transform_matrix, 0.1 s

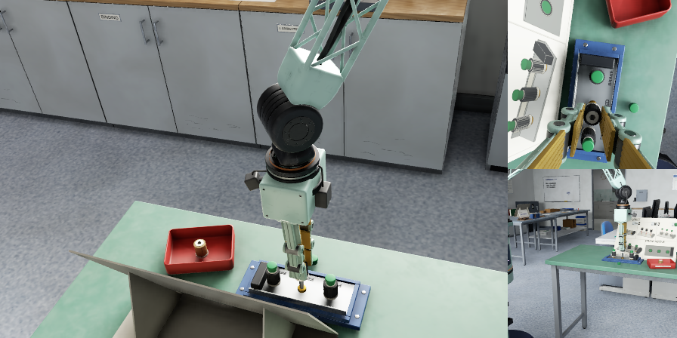R 685 487 101, 0 0 -100, -1 -100 0, 27. Camera 435 1161 921, 34 -70 -63, -93 -35 -11
matrix: 1.000 -0.010 0.001 0.685 -0.010 -1.000 0.000 0.487 0.001 0.000 -1.000 0.101; gripper: 0.027

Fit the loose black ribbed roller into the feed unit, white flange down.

matrix: 1.000 -0.008 0.000 0.686 -0.008 -1.000 0.000 0.487 0.000 0.000 -1.000 0.096; gripper: 0.000
